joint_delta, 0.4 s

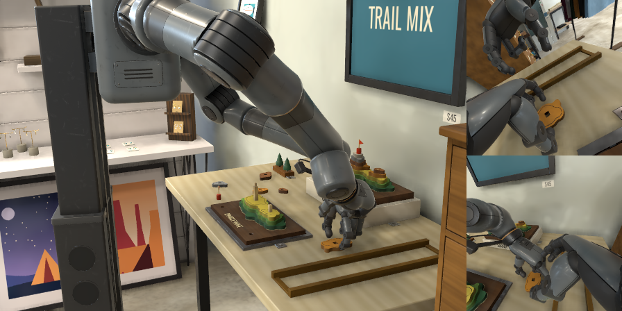R joints 43 78 -82 113 128 -3 -8, 461 -165 120, -16 65 -74, 97 24 0, 64, tips 17 6 124, 27 87 125, 6 87 125, -13 41 66. L joints 30 10 -54 73 55 -52 -27, 475 -103 14, -16 -4 -99, -27 96 1, 36, tips 17 -10 113, 27 -83 115, 6 -44 75, -13 -40 67. Torso joints 835. Base. Camera 111 -1261 566, 10 96 -27, 99 -11 -3

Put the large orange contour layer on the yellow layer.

R498499502498500498500499t500500500i500500500m500500500r500500500 L502490498473504515489501t500500500i500500500m500500499r500500500
